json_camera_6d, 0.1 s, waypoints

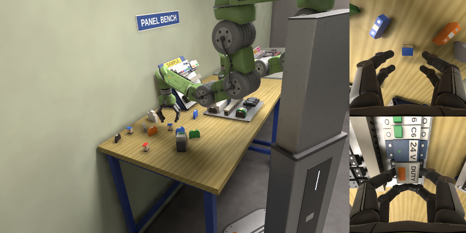R 341 -166 1520, 10 90 42, -83 -16 53, 37, tips 19 -27 144, 18 26 145, -18 5 139, -18 -5 138. L -29 13 1269, 10 90 42, -98 2 20, 59, tips 18 38 146, 18 -37 147, -18 -37 146, -18 37 146. Base. Camera 614, -10 -90 -42
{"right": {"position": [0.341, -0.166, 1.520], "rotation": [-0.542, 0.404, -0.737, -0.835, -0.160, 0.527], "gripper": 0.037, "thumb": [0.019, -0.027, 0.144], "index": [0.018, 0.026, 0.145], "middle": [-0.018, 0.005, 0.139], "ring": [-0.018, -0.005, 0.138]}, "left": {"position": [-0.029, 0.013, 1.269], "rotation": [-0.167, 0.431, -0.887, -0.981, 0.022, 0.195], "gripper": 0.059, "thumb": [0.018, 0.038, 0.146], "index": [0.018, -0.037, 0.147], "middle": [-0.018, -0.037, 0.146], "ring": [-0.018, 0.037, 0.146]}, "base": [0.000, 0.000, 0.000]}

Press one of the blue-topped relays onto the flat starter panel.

{"right": {"position": [0.345, -0.150, 1.525], "rotation": [-0.539, 0.409, -0.737, -0.835, -0.146, 0.530], "gripper": 0.023, "thumb": [0.019, 0.017, 0.120], "index": [0.018, -0.030, 0.105], "middle": [-0.018, -0.028, 0.114], "ring": [-0.018, 0.028, 0.114]}, "left": {"position": [-0.029, 0.012, 1.270], "rotation": [-0.175, 0.429, -0.886, -0.979, 0.017, 0.202], "gripper": 0.060, "thumb": [0.018, 0.038, 0.147], "index": [0.018, -0.038, 0.146], "middle": [-0.018, -0.037, 0.146], "ring": [-0.018, 0.036, 0.146]}, "base": [0.000, 0.000, 0.000]}
